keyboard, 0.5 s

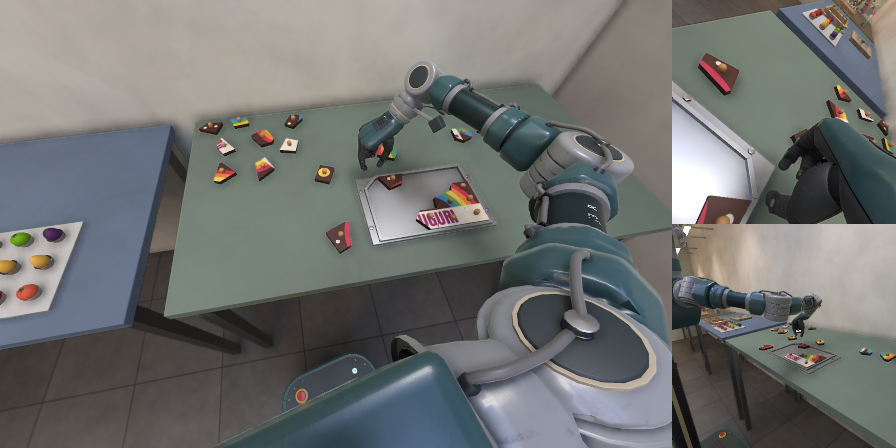R 96 505 496, 0 100 -1, -96 0 -29, 14, tips 15 27 124, 15 68 125, 6 43 71, -10 41 62, -21 39 58. Base. Head -22 58. Camera 572, 0 85 52, 100 0 0

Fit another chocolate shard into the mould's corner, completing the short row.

> a93 f5 w17 e34 middle 1 0 3 ring 0 0 2 little 0 0 1
